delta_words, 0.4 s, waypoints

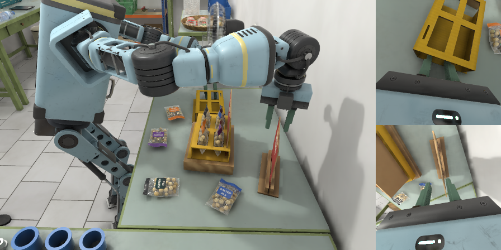R 239 399 530, 1 100 0, 95 -1 -31, 36. L 106 587 1003, 6 70 -71, -100 0 -9, 30. Base. Camera 605, 0 60 80, 100 1 0

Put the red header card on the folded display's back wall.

R right 8 down 13 near 3 tipnear 1 cw 1 tipright 1 L left 1 down 11 away 1 tipaway 1 open 1 B500500500
